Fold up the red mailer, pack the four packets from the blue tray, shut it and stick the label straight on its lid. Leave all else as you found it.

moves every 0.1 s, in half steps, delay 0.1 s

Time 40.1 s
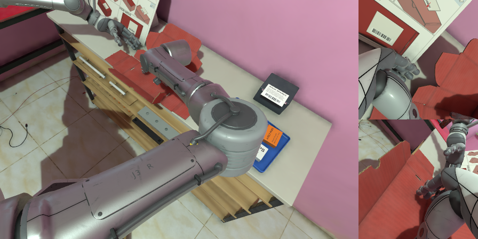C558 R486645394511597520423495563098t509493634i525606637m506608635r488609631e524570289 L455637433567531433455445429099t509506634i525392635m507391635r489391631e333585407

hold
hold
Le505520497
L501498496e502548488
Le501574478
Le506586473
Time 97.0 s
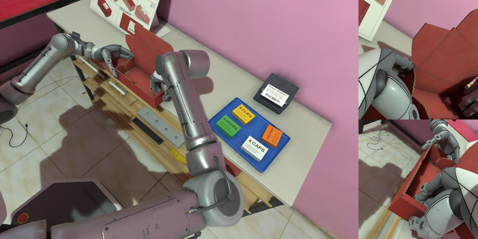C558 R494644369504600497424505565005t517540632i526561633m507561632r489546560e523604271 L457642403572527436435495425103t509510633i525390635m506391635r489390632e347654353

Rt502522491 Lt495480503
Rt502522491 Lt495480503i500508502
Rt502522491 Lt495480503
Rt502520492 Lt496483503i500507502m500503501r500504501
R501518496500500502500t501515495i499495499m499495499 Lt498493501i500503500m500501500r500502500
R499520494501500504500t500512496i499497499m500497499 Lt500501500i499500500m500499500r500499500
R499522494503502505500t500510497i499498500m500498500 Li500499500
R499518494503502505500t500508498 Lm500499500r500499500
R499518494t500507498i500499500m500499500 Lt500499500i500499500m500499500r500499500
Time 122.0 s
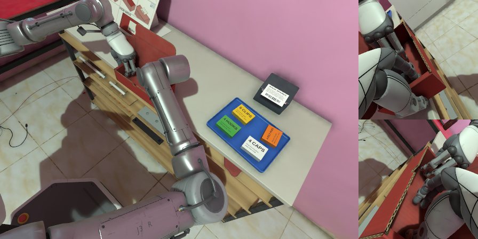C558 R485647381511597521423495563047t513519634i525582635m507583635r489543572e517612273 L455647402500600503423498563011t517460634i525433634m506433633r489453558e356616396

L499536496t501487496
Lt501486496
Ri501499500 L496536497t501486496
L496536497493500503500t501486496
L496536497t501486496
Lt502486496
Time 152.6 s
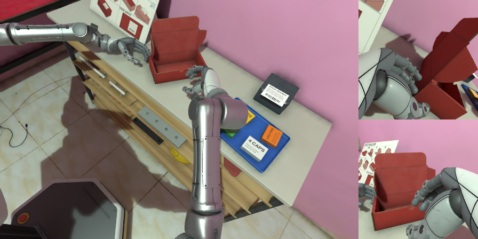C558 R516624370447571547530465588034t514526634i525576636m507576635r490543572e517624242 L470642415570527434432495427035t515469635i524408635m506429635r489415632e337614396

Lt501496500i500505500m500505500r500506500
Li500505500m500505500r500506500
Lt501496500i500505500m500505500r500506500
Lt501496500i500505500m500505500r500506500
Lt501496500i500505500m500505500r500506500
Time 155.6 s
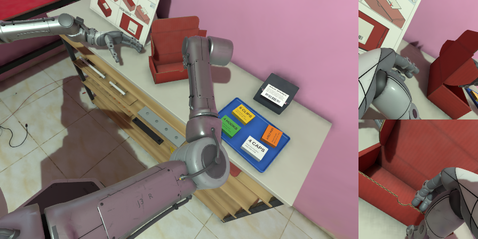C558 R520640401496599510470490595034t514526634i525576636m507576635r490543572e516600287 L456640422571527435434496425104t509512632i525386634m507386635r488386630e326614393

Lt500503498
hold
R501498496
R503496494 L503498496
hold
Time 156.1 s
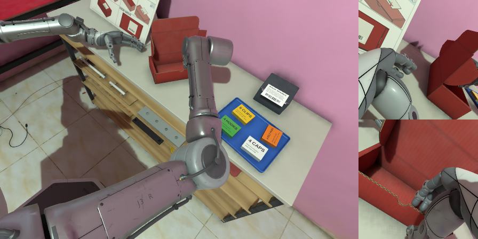C558 R520640401497599510470490595034t514526634i525576636m507576635r490543572e516600287 L456640422571527435434496425104t508518629i525379630m507379631r488379627e326614394

R501498496
hold
hold
R498498498492500497500t501503500i500496500m500497500
R500496500485500494500t501505500i500494500m500495500 L501496496
R500496502485500494500i500494500
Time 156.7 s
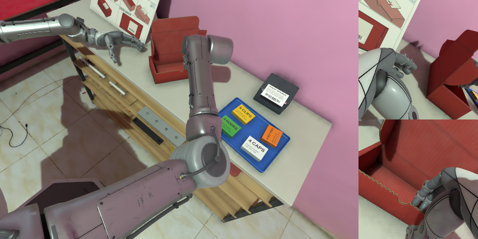C558 R520640401498600506470494595031t515527634i525574636m507574635r490543572e516599288 L457640422571527435434496425104t508518629i525379630m507379631r488379627e326614394

R500496502488500496500t501504500i500494500m500495500
R498498498t501503500i500494500m500495500
R498496498498500500500t500503500i500494499m500495500
R501498496t500503500i500494499m500495500
Rt501503500i500494500m500495500
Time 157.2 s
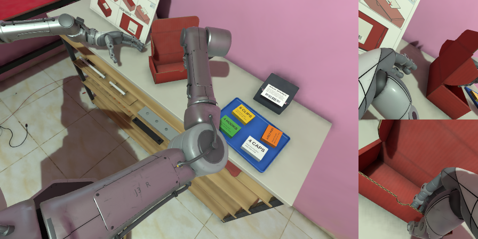C558 R521640401500600498470502595017t516533634i525565635m507566635r490543572e515595292 L457640422571527435434496425104t508518629i525379630m507379631r488379627e326614394

Rt501504500m500495500
Rt501504500i500496500m500495500
Rt501504500i500494500m500495500
Rt501504500m500495500
Rt501504500m500495500
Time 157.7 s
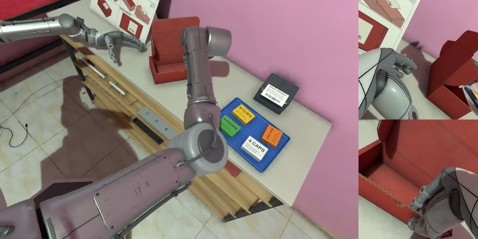C558 R521640401500600498470502595004t516538634i526558636m507559635r490543572e515595293 L457640422571527435434496425104t508518629i525379630m507379631r488379627e326614394

R497498495500502500500t501504500
R491500491500508500500t500502499i499496499m500499499
R484500483500514500500t501509497i498493498m500497498r500501498
R473498476500522500500t501515494i498491496m499494496r500500497
R466498472500530500500t501517494i498491496m499493496r500500497
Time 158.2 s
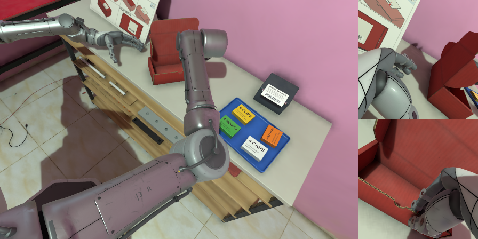C558 R518640399500600498478502597000t517540634i526555636m507556635r489544571e516597290 L457640422571527435434496425104t508518629i525379630m507379631r488379627e326614394

R460498472500534500500t501517494m499492496r500500497
R456500469500536500500t501516495r500500497
R456500469500536500500t501516494i497491497r500500497
R458498473500536500500t501516494r500500497
R459498478500534500500t501516494r500500497
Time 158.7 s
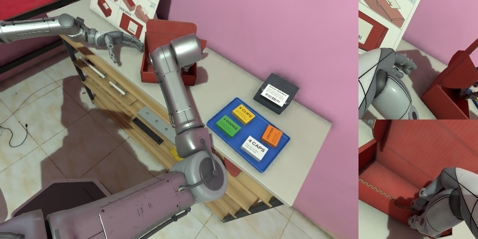C558 R507640392500600498510502599000t517541634i526554636m506556635r490544566e516606282 L457640422571527435434496425104t508518629i525379630m507379631r488379627e326614394

R463498480500532500500t501516494r500501497
R465498480500530500500t501517494r500501497e485518506
R464500482500528500500t501517494
R464498482498528500500t501517494r500501498
R462498482498530500500t501517494
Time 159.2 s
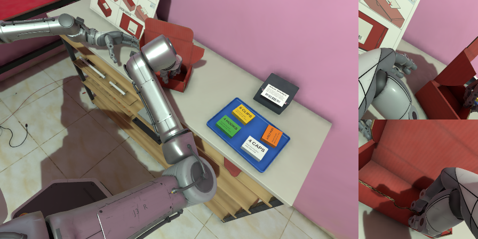C558 R497640387499600499539501592000t517540634i526554636m506555635r490545562e512613281 L457640422571527435434496425104t508518629i525379630m507379631r488379627e327614394

R462500482500530500500t501517494r499502499
R462500484500528500500t501517494
R462498484498528500500t501517494
R466498487498526500500t501517494m500493497
R479498491498516500500t501517494
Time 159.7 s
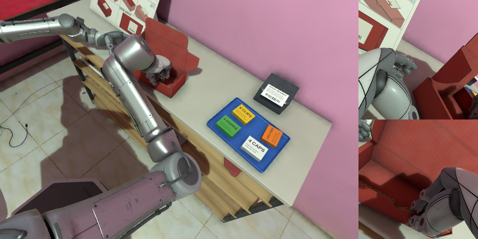C558 R487640383499600499562501578000t517540634i526554636m506555635r489547560e505619285 L457640422571527435434496425104t508518629i525379630m507379631r488379627e327614394

Rt501517494
Rt501517494m499493496
R500500498500500500500t501517494
Rt501517494
R498498498t501517494 L501498496502498500500
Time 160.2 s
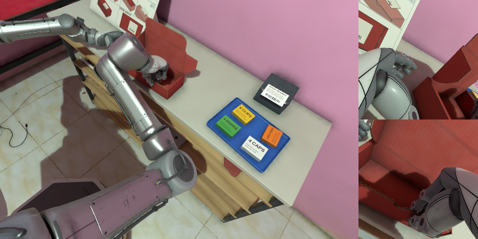C558 R485640383499600499566502575000t517540634i526554636m507555635r489547560e503620287 L457640422571527435434496425104t508518629i525379630m507379631r488379627e327614394

Rt501517494i497492497 L509502483502494502500
Rt501517494 L519504469500490502500e499466520
Rt501517494 L521504467500490500500e504456525
Rt501517494 L518504472500492500500e509466520
Rt501517494 L518500472e510504502
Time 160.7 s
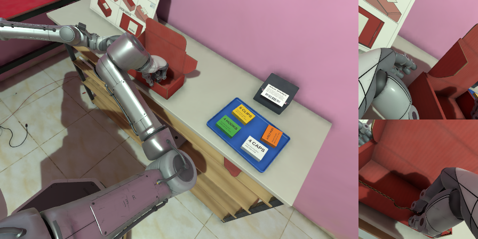C558 R485640383499600499566502575000t517540634i525554636m507555635r489547560e502620287 L460642417575528440438496421104t508518629i525379630m507379631r488379627e326607397

Rt501517494 L518498474e511544481
Rt501517494 L517500480500498498500
Rt501517494 L514500486
Rt501517494 L510500489
Rt501517494
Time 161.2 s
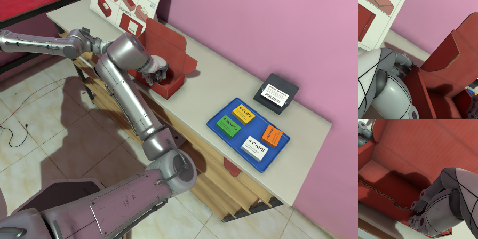C558 R485640383499600499566502575000t517540634i525554636m507555635r489547560e502620287 L465642412576528441440496420104t508518629i525379630m507379631r488379627e328615394

Rt500517494
Rt500517494
Rt500517494 Lt500499501i500501501r500501501
Rt500517494 Lt501495503i500504503m500504503r500505503
Rt500517494i498493497 Lt501492504i500508504m500508504r500508504
Rt500517494 Lt501494503i500507504m500511504
Rt500517494 Lt501496502i500503501m500506502r500506501
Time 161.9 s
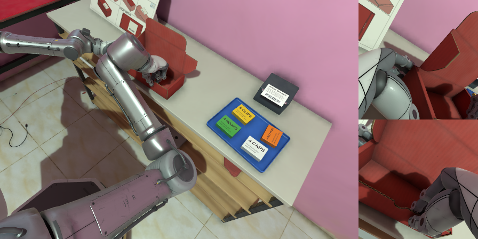C558 R485640383499600499566502575000t517540634i525553635m507555635r489547560e502620287 L465642412576528442440496420104t508514631i525382632m507382633r488383630e328616393

Rt500517494i499494498m499494497 Lt500501500m500504501r500504500
Rt500518494 Lt500497501i500503501r500504500
Rt500518494 Lt500484503i500509503m500506501
Rt500518494 Lt501472504i499515504m500509501r500505501
R500498498t500518494 Lt500468504i499517504m500510501r500506501
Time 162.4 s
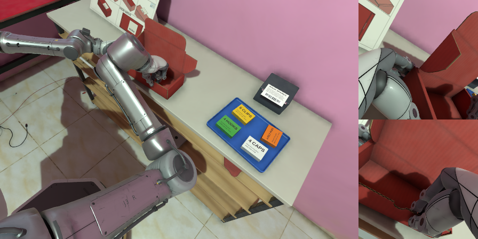C558 R485640383499600499566502575000t517540634i526553635m507555635r489547560e503620287 L465642412576528442440496420104t509512632i525385634m507389635r488389631e328616393

Rt500518493 Lt500471503i499518504m500513500
Rt500518493 Lt500476504i500515504m500511500
Rt500518493 Lt500480504i500512504m500509501
Rt500517494 Lt499483503i500510503m500507500r500505501
Rt500517494i498494498 Lt500483504i499509503m500506500r500503501
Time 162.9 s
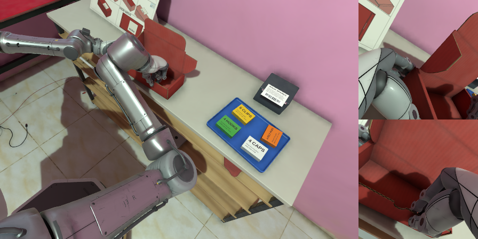C558 R485640383499600499566502575000t517540634i526553635m507555635r489547560e503620287 L465642413576527442440496420104t509511633i525387634m507391635r488390631e328616393

Rt500517494 Lt500484504m500505500
Rt500518494 Lt500483504
Rt500516494i499495498 Lt500476505i500514504m500506500
Rt500507498i500498499m500497499 Lt501467505i500518504m500508500
Rt500500499i500501500m500501500 L503498494t501466505i499519504m499509500
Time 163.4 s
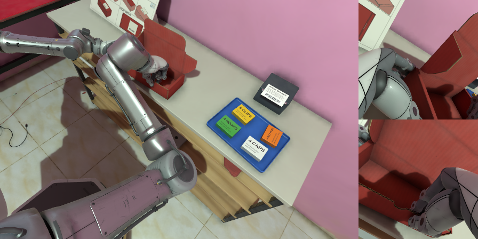C558 R486640382499600499566502575000t517540634i526553635m507555635r489547560e503620287 L465642413576527442440496420104t508513632i525386634m507391635r488390631e328616393

Rt500499500 Lt500466504i499518504r500504501
L503498494500500500500t500467504m499510500
Rt500501500i501505502m500502500 Lt500469504i499514503
Rt500500499i500503500m500503500 Lt500473504i500513503m500509500
Rt499496499i501510501m500507500r500499502 Lt500477504i500511503m500508500r500503501
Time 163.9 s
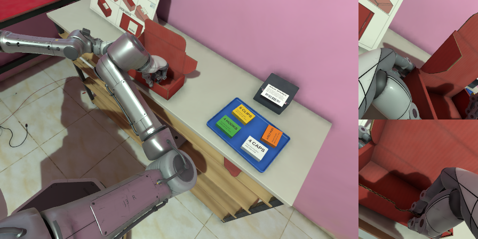C558 R485640383499600499566502575002t516537635i525554636m507557635r489547560e503620287 L465642412576527441440496420104t509510633i525388635m507391635r488390632e328615393

Rt499492499i501518498m500510500r500498505 L500498498t500479504i500509503
Rt498489500i500521498m500512500r501497507 Lt499481504i499508503m499507501
Rt498489500i500513499m500512500r501498507 Lt500477504i499512503r500502500
Rt499493500i500508501m500509500r500499506 Lt500470504i499517504m499508500r500502500
Rt500498500r500500504 Lt500468504i499515503m500508500r500502500
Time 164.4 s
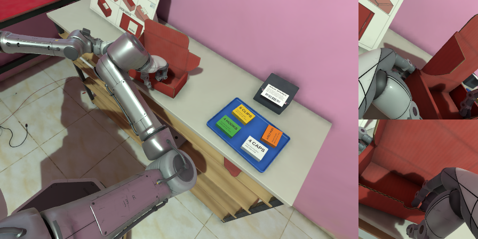C558 R485640383499600499566502575032t514525634i525574634m507572635r489544568e502620287 L465642412576527441440496420088t510500636i524395637m506396636r489392632e328616393

Lt499487500i500505500m500503500r500502500
Rt500502500 Lt497520497i501490497m500493500r500500499
Li501489498m500492500
hold
Lt499508498i501490497r500499500
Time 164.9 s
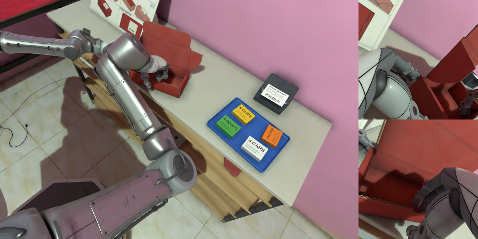C558 R485640383499600499566502575034t514525634i526576635m507576635r489544571e502620287 L465642412576527441440496420087t510501635i524402638m506393636r489393631e328616393

Li500491497
L505496497
L506496499i500494498
hold
R498490498
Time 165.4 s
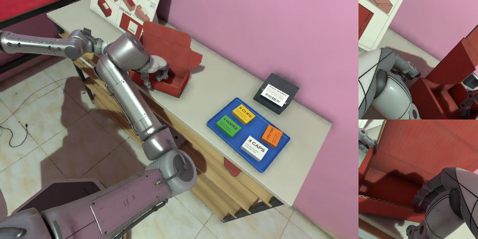C558 R485640383499600499566502575034t514525634i526576635m507576635r489544571e502620287 L466642413576527441440496420095t509505634i524397637m506392636r488392631e329616393

R499474496500496500500 L501498496
R499456494500492500500
R501442492500488500500
R503442492502484502500
R514460490507482505500
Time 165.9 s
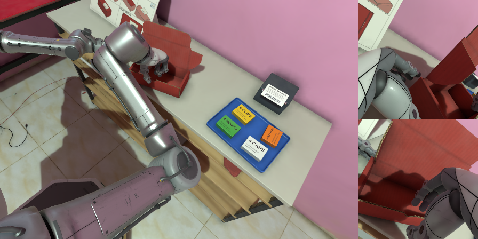C558 R485630382499600499560502580034t514525634i526576635m507576635r489544571e504617289 L466642413576527441440496420095t509505634i524397637m506392636r488392631e329616393

R531478484516478513500
R554486476529474523500
R576490469539468534500
R595494462548462542500
R605498460556460547500
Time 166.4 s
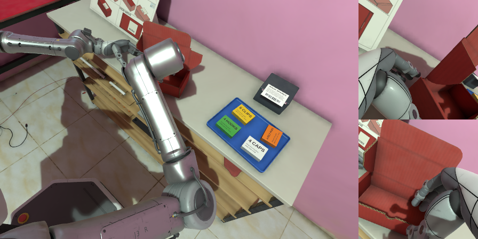C558 R497625378477596519539491592034t514525634i526576635m507576635r489544571e513620271 L466642412576527441440496420095t509505634i524397637m506392636r488392631e329616393

R609502460557462547500e515518389
R596502468550472540500e495522443
R555498484529486525500e486520484
R515498494e494508501
hold
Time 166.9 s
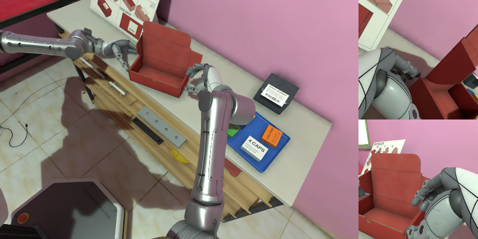C558 R517624372443571541522465591034t514525634i526576635m507576635r489544571e515626248 L466642412576528441440496420095t509505634i524397637m506392636r488392631e329616393

hold
hold
hold
R498500500
R498500500
hold
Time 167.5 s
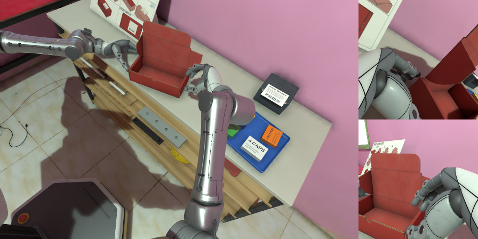C558 R517625371443571541522465591034t514525634i526576635m507576635r489544571e515626248 L466642412576527441440496420095t509505634i524397637m506392636r489392631e329616393

R498498498502500500500
hold
R498498500498502498500i500499500 Lt500499500i501492498r500501500
R472498508481510477500t501503500i500496500m500496500 L490488500503500507500t501496500i501495498m500504500r500505500
R438496519459522451500t501504500e511474546 L479478507506500515500t501492500i501500498m500507500r500508500
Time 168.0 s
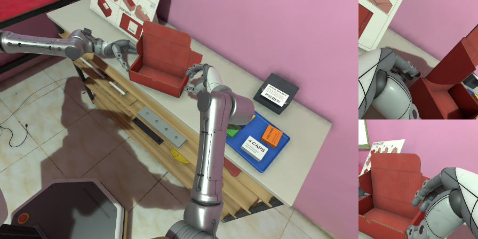C558 R516625372445573541523467591034t514525634i526576635m507576635r489544571e515626248 L466642412576528441440496420096t510505634i525394637m506392636r488392631e329616393

R419492526447528437500i500495500m500496500e505466588 L472472510507500519500t502490500i500507499m500510500r500511500
R419494530447530435500t500503500m500497500e498456621 L472468512509500520500t502489500i500509500m500511500r500511500
R438500525456526447500t500500501i500501500m500501500 L480468511511500522500t502489500i500510500m500511500r500511500
R459504518465518464500t500504499i500498499m500498499 L488464510511500522500t502489500i500510500m500511500r500510500
R478520509476510482500t500499500i500499500m500500501 L495464505511500522500t501496500i500511500m500505500r500505500
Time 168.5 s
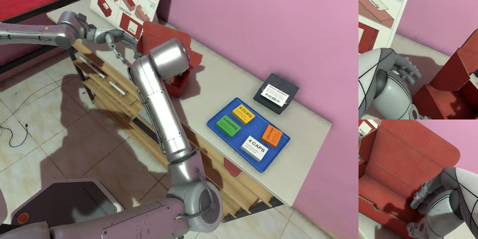C558 R500626377495599509535493593025t515529634i526571635m507571635r489544571e516617269 L459636416569546445442491419068t512490634i525404636m506408636r489408631e325611395

R493536503487504494500t500501500i500501500m500501500 L497464506511500522500t501497500i500504500m500505500r500504500
R500554500492500501500t500505499i500499500m500499500r500500499 L499466504511500522500t500498500i500505500
R502566500t501513497i499495499m500495498r500500497 L501466504511500520500t500498500i500501500m500501500
R502548500t501516496i499493499m500493498 L502476502506500513500t500492499i500505499m500503499
R500520498t499496502i500501501m500500501r500500501 Lt500499500i500502500m500501500
